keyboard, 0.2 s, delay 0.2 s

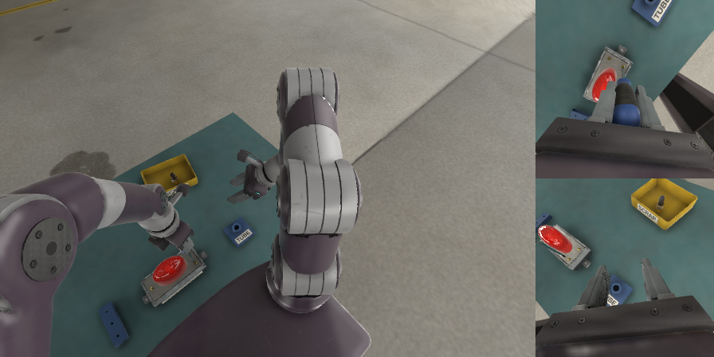R -103 676 429, -73 69 4, 5 -1 100, 50. L -221 648 253, 3 100 3, 87 -1 -49, 30. Base. Camera 854, 0 82 58, 100 0 0

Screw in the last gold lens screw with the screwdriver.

L> a1 q1 x9
